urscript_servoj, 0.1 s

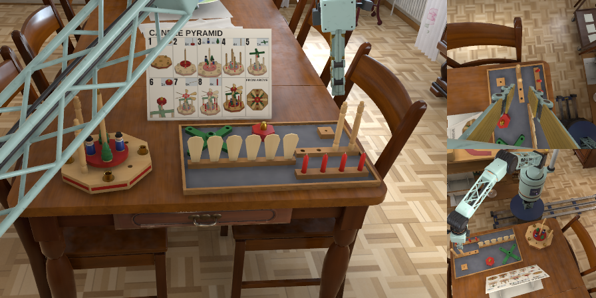R joints 46 54 49 -10 72 -119, 715 -798 1007, -6 -18 -98, -97 25 1, 40. Torso joints 33. Base. Camera -358 -345 1544, 82 -11 -57, -11 -99 4
servoj([0.8080, 0.9468, 0.8573, -0.1753, 1.2547, -2.0813])
rq_move(196)
set_torso([0.033])
set_base([0.000, 0.000, 0.0000])

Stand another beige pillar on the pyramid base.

servoj([0.8169, 0.9711, 0.8496, -0.1915, 1.2120, -2.0803])
set_base([0.000, 0.000, 0.0002])
